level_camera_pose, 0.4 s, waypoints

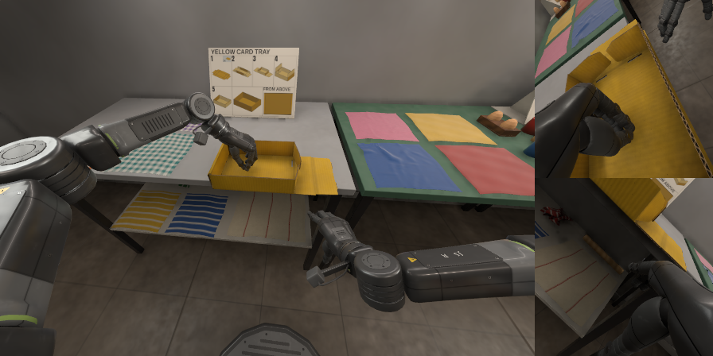R 145 501 241, -4 96 27, -15 -27 95, 96, tips 15 -12 123, 25 123 116, 4 106 125, -12 107 122, -28 104 102. L -80 396 446, 0 100 -1, -100 0 -8, 0, tips 14 -43 124, 21 -51 126, 4 -51 124, -12 -51 121, -28 -53 109. Base. Head 6 36. Camera 1266, -1 71 70, 100 2 0
R536625310496596527485473595096t500500500i500500500m500500500r500500500l500500500 L480599361500600499400500492000t500500500i500500500m500500500r500500500l500500500 B500500500 E500500

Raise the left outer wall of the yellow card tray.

R538626310495596527484473595096t500500501i501509492m500499500 L480601361t500499499i500502499m500499500
